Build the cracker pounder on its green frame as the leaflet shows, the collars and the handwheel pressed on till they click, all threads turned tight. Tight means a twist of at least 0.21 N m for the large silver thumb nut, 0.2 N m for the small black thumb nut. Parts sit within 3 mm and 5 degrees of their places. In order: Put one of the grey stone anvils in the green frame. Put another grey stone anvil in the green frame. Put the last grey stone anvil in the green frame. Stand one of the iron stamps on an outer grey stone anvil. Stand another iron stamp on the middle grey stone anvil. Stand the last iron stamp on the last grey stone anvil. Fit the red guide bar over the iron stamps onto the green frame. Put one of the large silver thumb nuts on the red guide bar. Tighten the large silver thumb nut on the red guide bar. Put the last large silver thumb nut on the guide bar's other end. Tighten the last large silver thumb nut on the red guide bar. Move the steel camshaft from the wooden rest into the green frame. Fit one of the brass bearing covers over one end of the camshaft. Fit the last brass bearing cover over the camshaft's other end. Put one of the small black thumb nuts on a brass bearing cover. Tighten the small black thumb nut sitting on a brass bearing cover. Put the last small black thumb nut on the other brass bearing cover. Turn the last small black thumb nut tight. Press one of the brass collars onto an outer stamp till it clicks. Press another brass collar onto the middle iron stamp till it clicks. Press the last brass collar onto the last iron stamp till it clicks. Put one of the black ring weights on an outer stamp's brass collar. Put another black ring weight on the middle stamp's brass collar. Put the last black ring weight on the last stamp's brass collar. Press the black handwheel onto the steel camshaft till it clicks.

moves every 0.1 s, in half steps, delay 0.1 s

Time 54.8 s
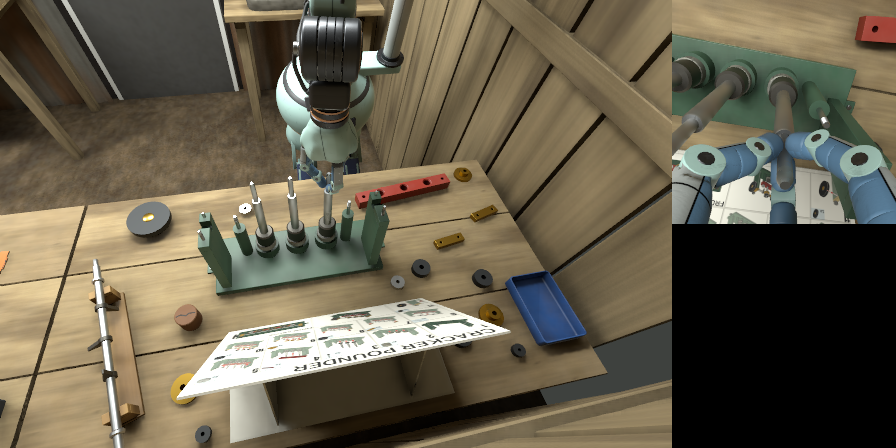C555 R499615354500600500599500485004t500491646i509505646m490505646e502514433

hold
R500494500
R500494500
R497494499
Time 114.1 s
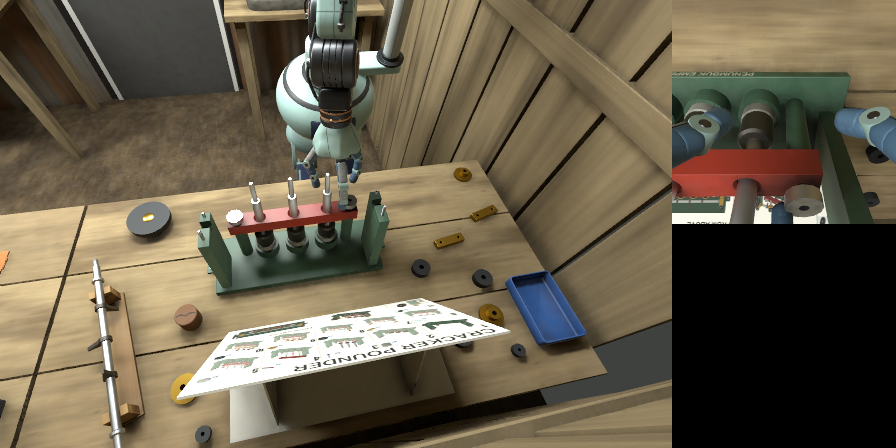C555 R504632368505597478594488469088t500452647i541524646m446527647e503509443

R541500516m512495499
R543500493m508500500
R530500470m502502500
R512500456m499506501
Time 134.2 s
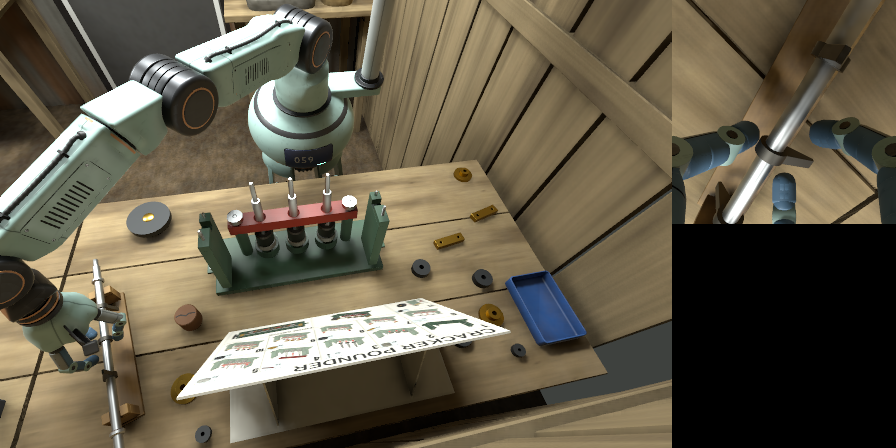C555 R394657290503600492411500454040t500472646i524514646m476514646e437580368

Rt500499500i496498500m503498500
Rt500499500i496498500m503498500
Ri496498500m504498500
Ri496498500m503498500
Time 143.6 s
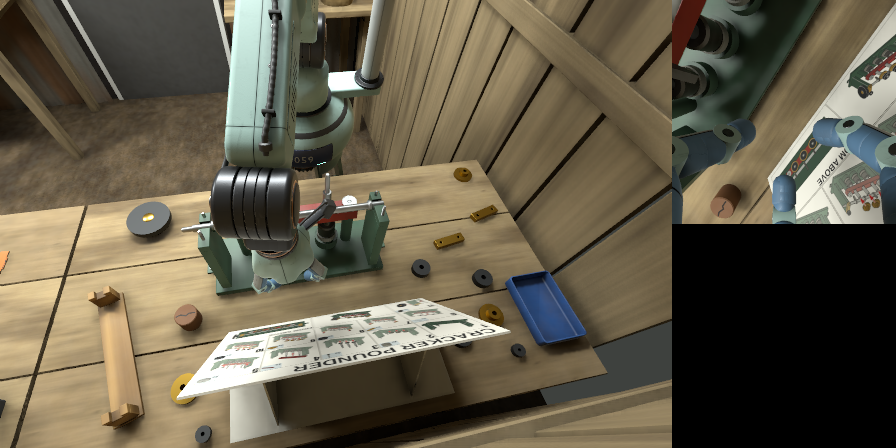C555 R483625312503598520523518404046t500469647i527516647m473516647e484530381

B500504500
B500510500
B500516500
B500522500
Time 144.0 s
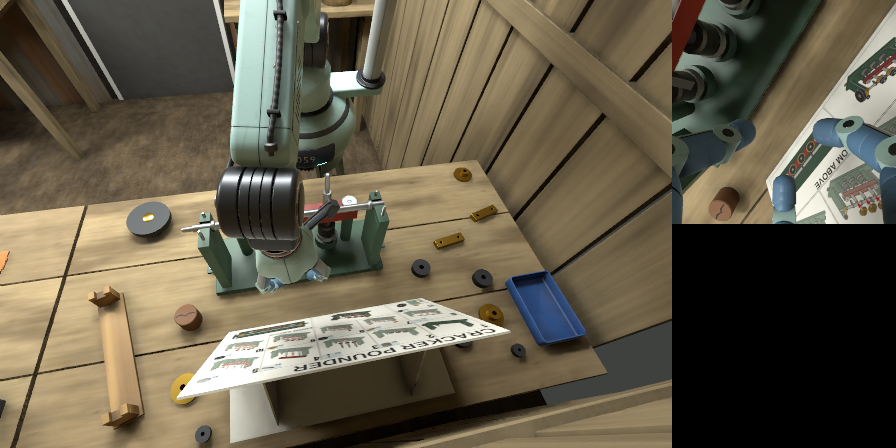C555 R486625313503598520523518404046t500469647i527516647m473516647e485530381

B501527499
B501530499
B501533499
B501534500
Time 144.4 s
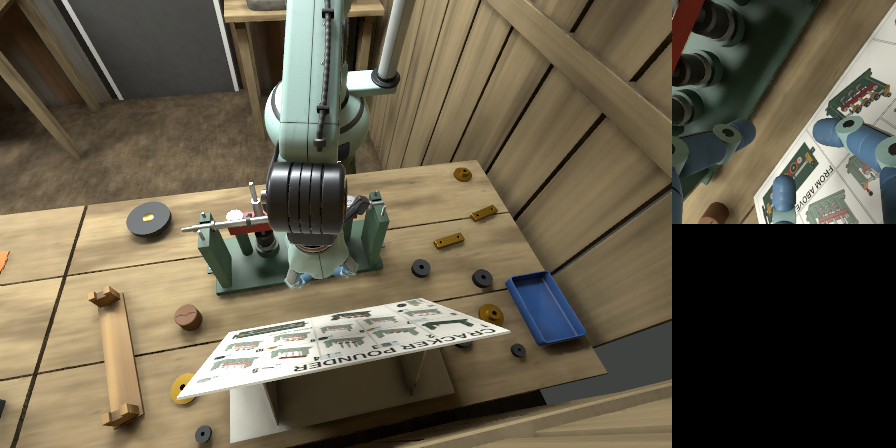C555 R499625315503598520522518404046t500469647i527516647m473516647e500530384

B501534500
B501533499
B501530499
B501526500
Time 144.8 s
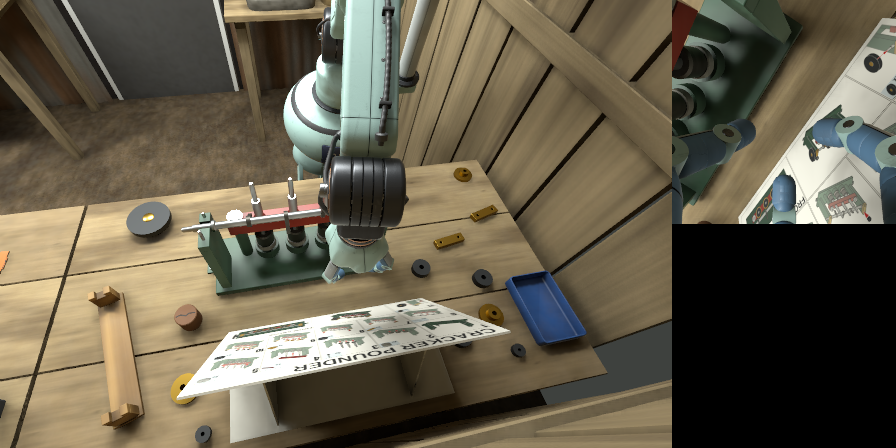C555 R513625318503598520522518404046t500469647i527516647m473516647e514530386

B500520500
B500515500
B500509500
hold
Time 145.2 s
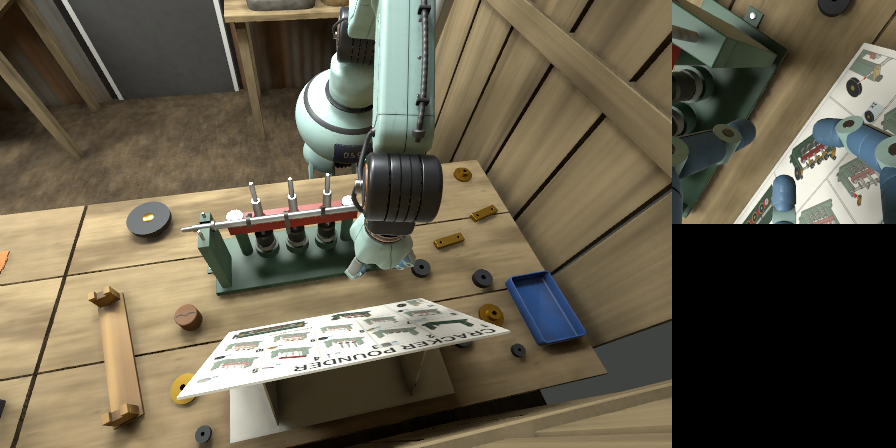C555 R521625319503598520522518404046t500469647i527516647m473516647e521530387

hold
hold
hold
hold
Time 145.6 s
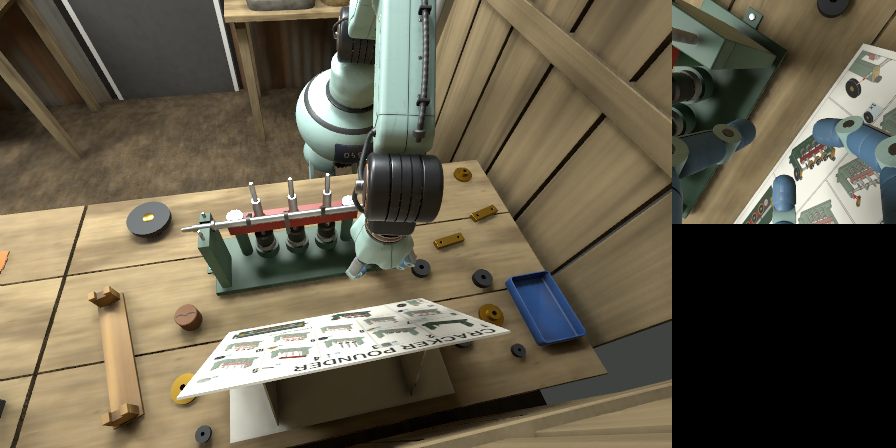C555 R520625319503598520522518404046t500469647i527516647m473516647e521530387

R521500501
R546502504498498501500
R579510513494496501500
R602518524491496500500
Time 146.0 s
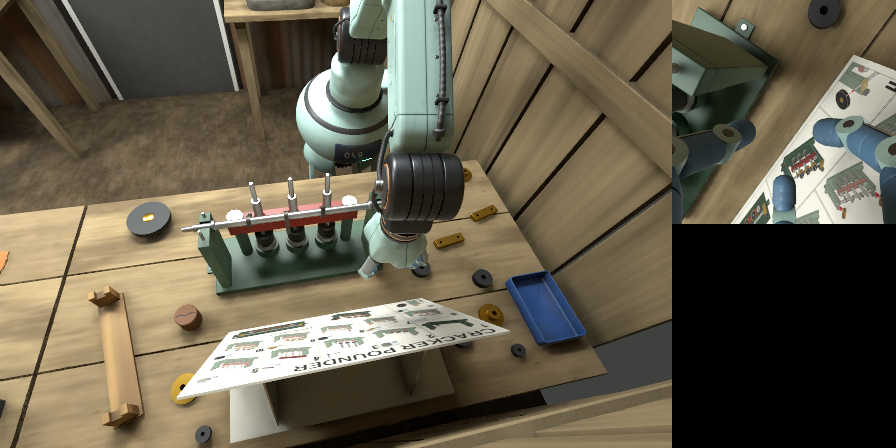C555 R530626320503598518524517404046t500469647i527516647m473516647e525529389

R613526537489494501500
R616534549487492502500
R607540562487492500500
R600546574487492500500
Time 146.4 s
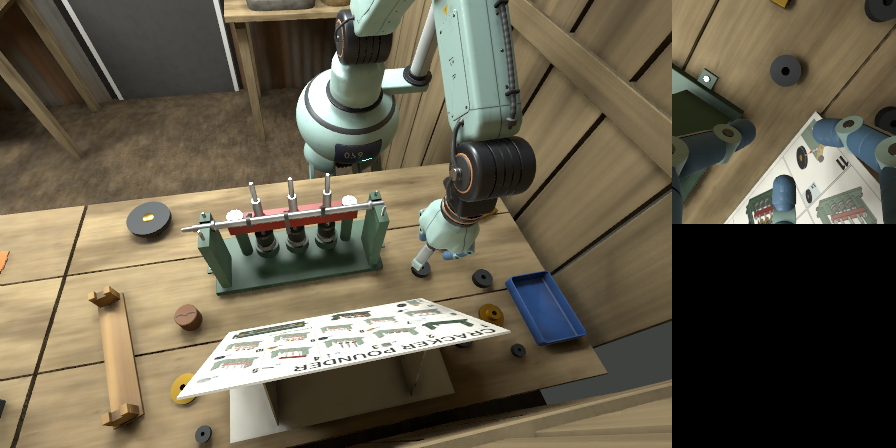C555 R552632328501600510528509404046t500469647i527516647m473516647e533525394

R587554580489494501500
R577564583491494500500
R562578574493496499500
R547584562496496500500
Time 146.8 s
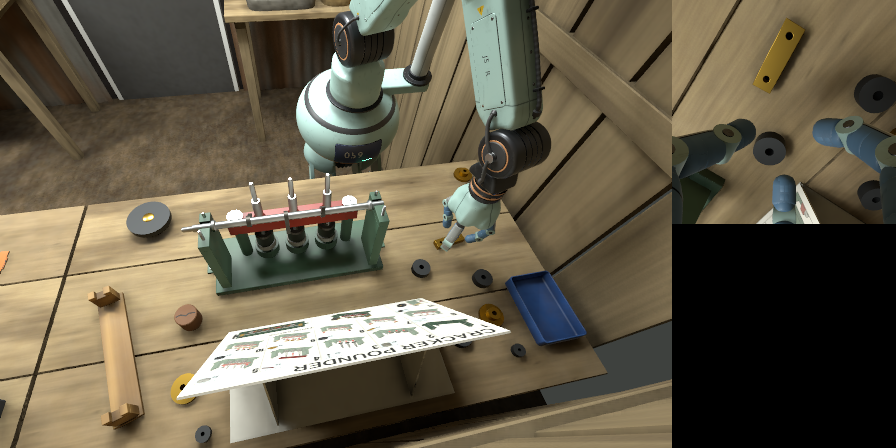C555 R572648347500600501533501405046t500469647i527516647m473516647e543522400

R529572542497498499500
R513552523
R504526509
hold
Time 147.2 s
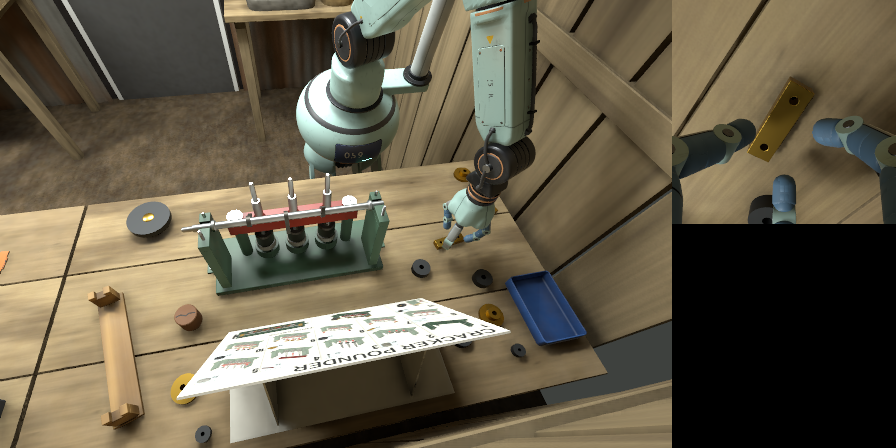C555 R576659353500600500533500406046t500469647i527516647m473516647e548526398

R500500500
hold
R500502500
R499512498
R500524496
R500530496
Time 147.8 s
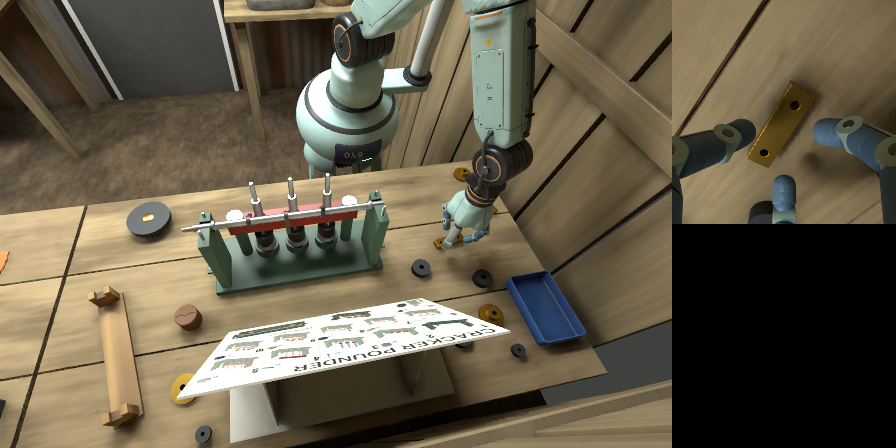C555 R576661353500600500533500406046t500469647i527516647m473516647e549528396

R502530499
R500518500
R500506500
R500500500500500500500
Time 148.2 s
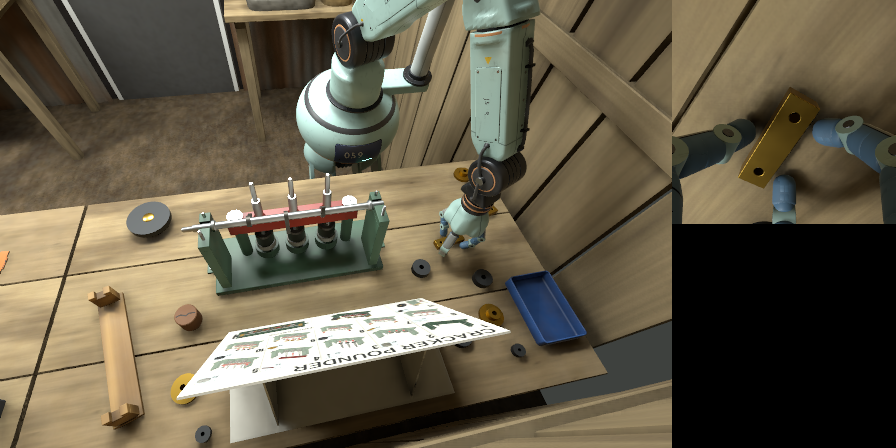C555 R576666353500600500533500406046t500469647i527516647m473516647e550531394

hold
Rt500505500i496497500m505497500
hold
Rt500505500i496497500m505497500
Rt500505500i495498500m505497500
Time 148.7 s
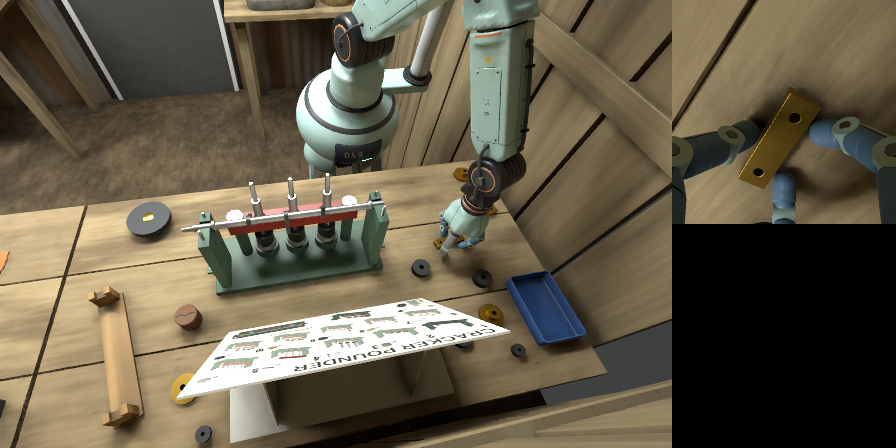C555 R576666353500600500533500406039t500473647i525514647m477514647e550531394

Rt500500499i495498500m505497500
Rt500499500i495498500m505497500
Ri495497500m505497500
Ri495497500m505496500
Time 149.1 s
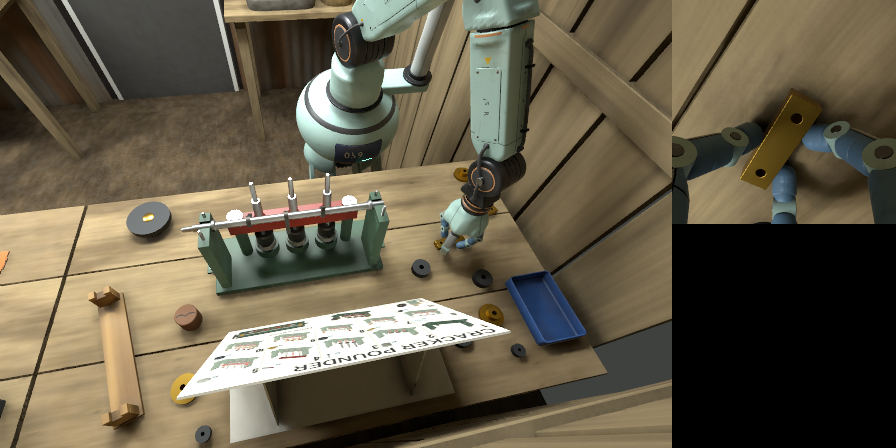C555 R576666353500600500533500406031t500474646i519512647m482511647e550531394

Ri495497500m501499500
Ri495497500
Ri495496499m499500499
Ri494496499
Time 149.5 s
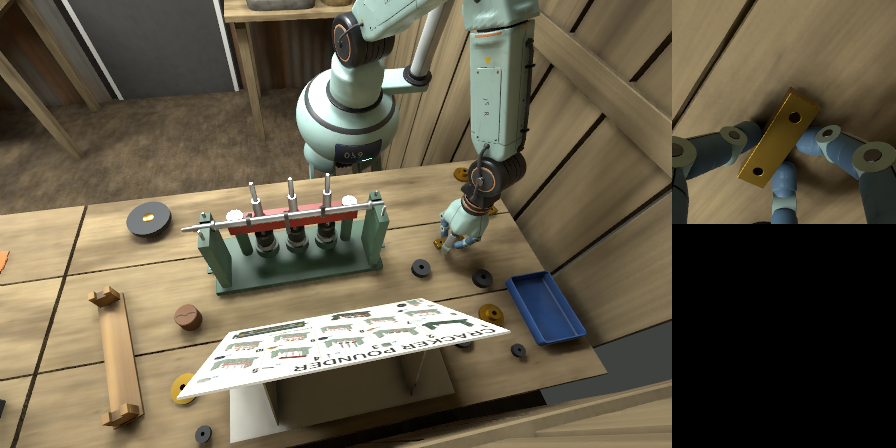C555 R576666353500600500533500406026t500473647i515509647m484510647e550531394

Ri494496499
Ri494496499
Ri498497499
Rt500510496i490492493m510494495
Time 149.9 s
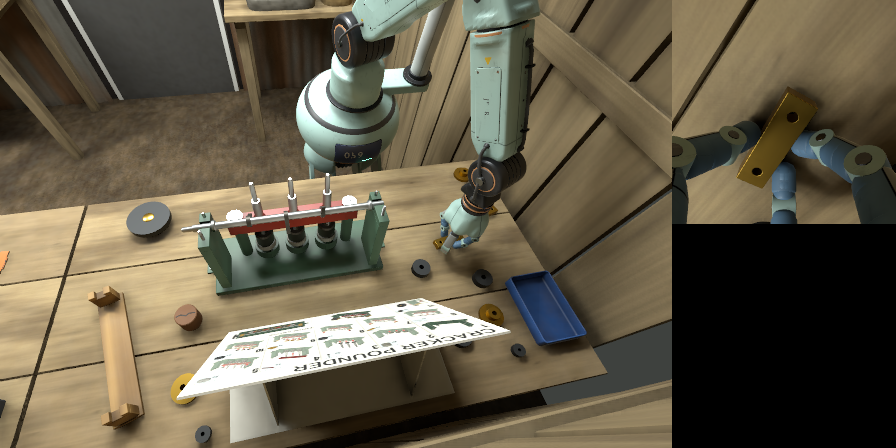C555 R576666353500600500533500406023t500472647i510508648m484509647e550531394

Rt500518492i481487485m520489488
Rt500524489i475483480m524486484
R499496498i482483484m516488489
R496478495i484483486m517488488
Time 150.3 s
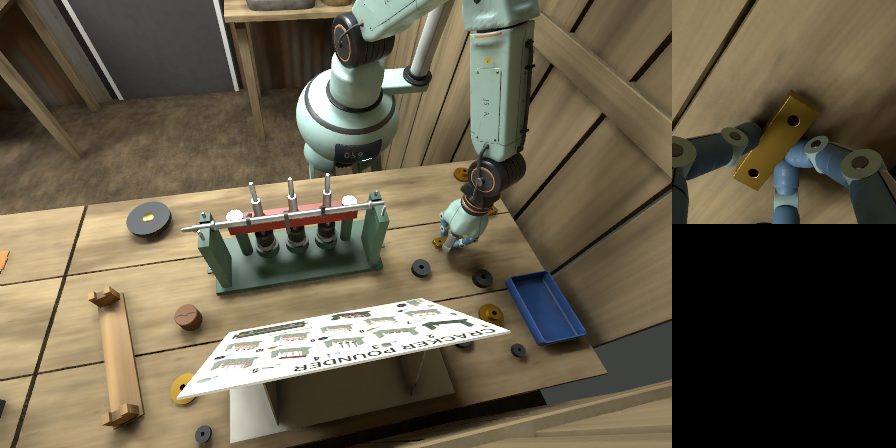C555 R576666353500600500533500406013t500474646i504507644m493506643e550531394

R489454492
R481422487
R474394479
R465384473500496500500
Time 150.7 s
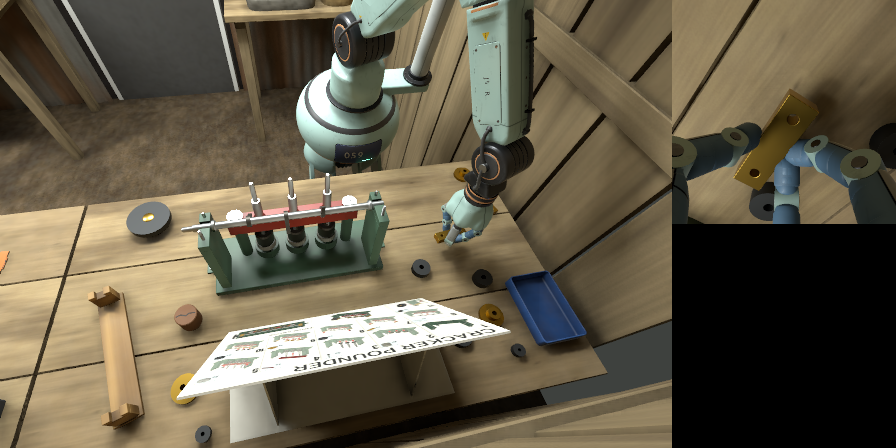C555 R572650350500600500533500406013t500474646i504507644m493506643e543522401

R454388464500490500500i485482485
R436408451501484502500
R419432437501476502500
R409450430501472502500
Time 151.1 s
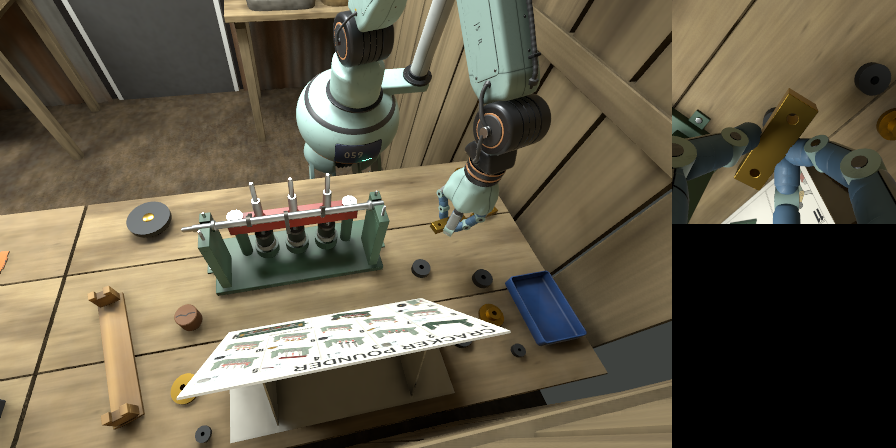C555 R558630339500600500545500411012t500474646i505506644m494506643e534516406

R406458429500468500500i485481486
R407462431500464500500
R406462429501462502500
R407462431499462503500i486480486
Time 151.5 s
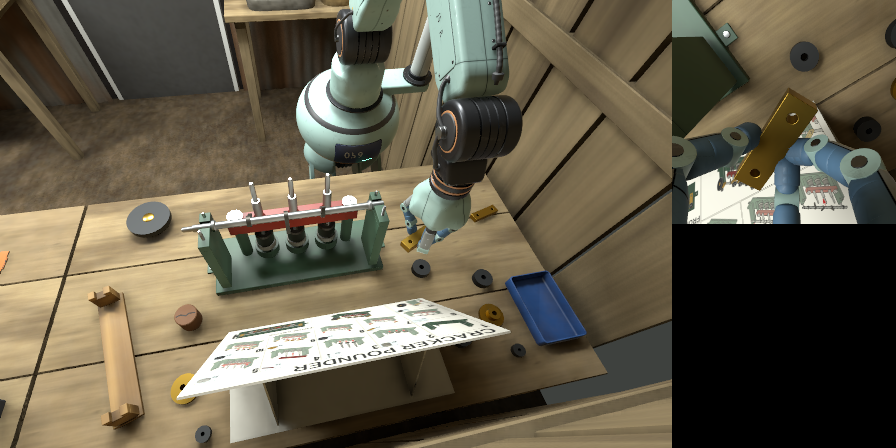C555 R541622326501600500564500423012t500474646i505506645m494506643e529518403

R405464437498460501500
R399468455498458501500
R391472477498458501500
R385478502498458501500
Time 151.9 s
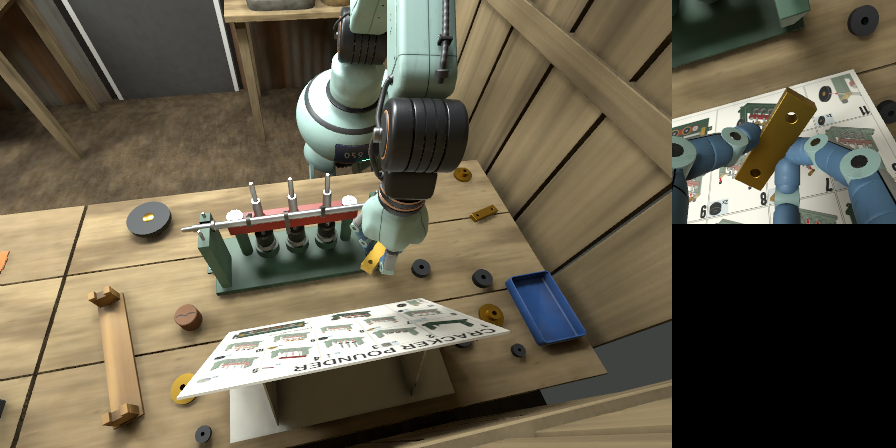C555 R519615314500600500584500446012t500474646i505506645m494506643e522522397

R386484521501458502500
R386486530501460502500t499523489i487479486
R386486530499460503500t500522490i479485483
R383486529499460503500
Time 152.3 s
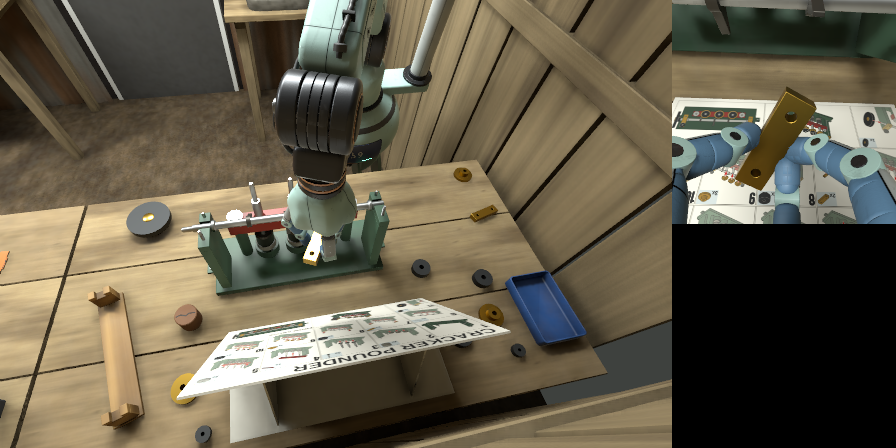C555 R494611319500600500597500474012t500474646i505506645m494506643e513520398

R383486529501462502500
R383488529500466500500
R383488529500468500500
R383488529501470502500
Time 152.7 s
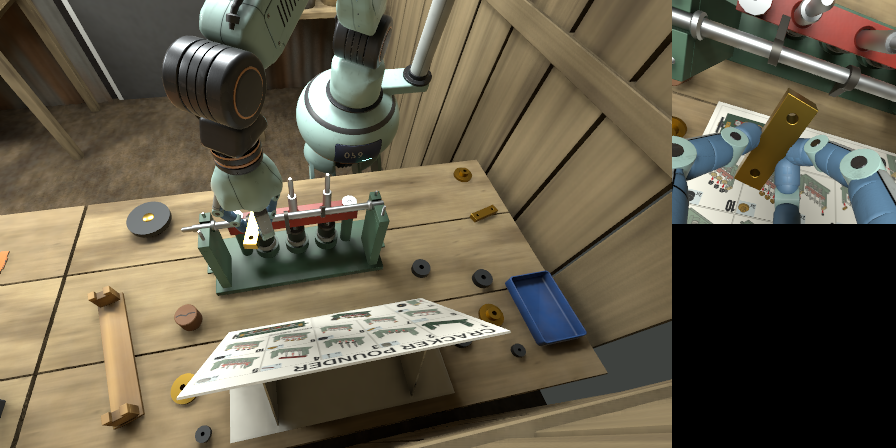C555 R464608326501600500600499505012t500474646i505506645m494506643e502520401

R391490528499476503500
R418502519499484503500
R451512513501490502500
R478510506
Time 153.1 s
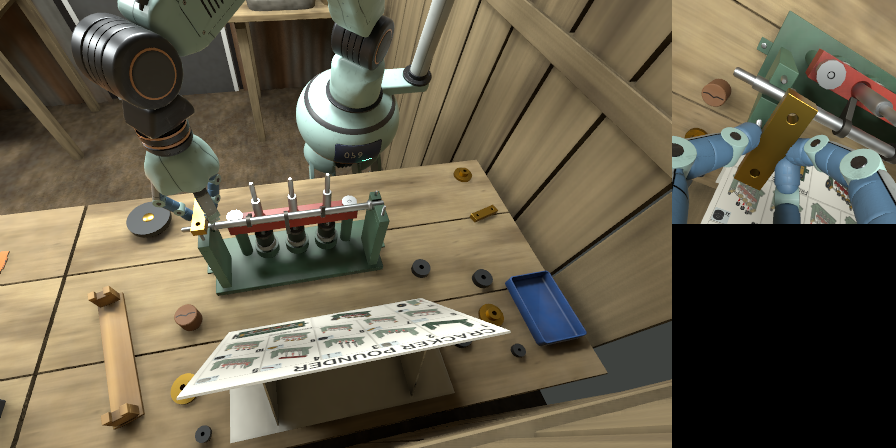C555 R446608331500600500598500518012t500474646i505506645m494506643e494523400

R494502501
hold
hold
R501500502499498503500
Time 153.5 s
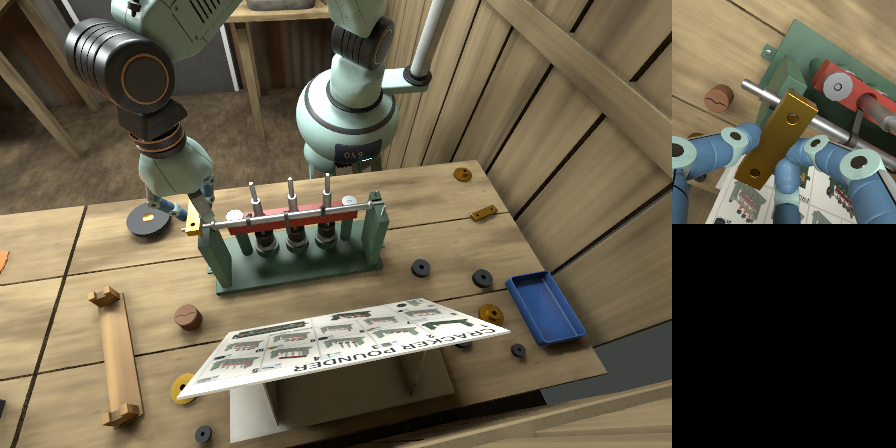C555 R445609331500600500598500519012t500474646i505506645m494506643e493523400

R503504505499496507500
R503506507500496509500
R502506504499498507500i481484483
R501508502500500504500
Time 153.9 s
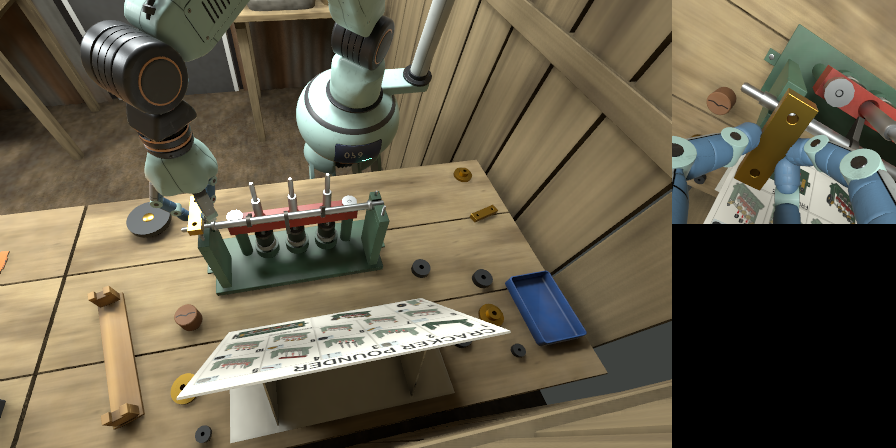C555 R445610332495600500598505521012t500474646i505506645m494506643e495522401

R500508500
R500508500
R500510500
R501510502
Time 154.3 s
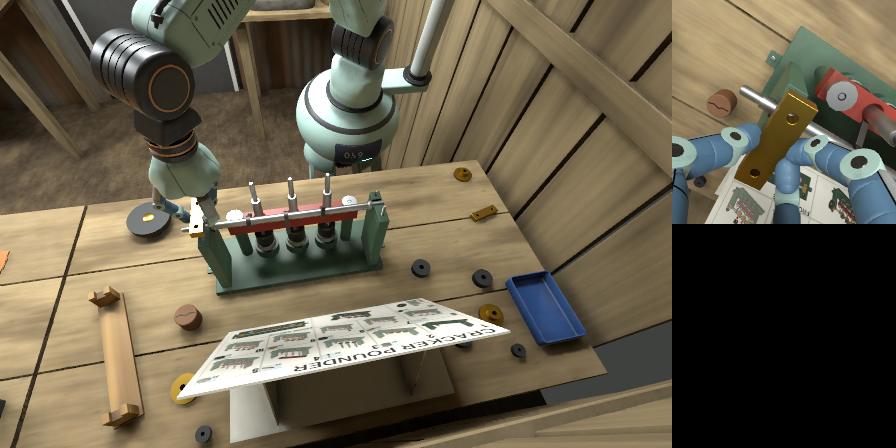C555 R445612332494600500598506521012t500474646i505506645m494506643e495522401

R500508500
R500508500
R500508500
R500508500
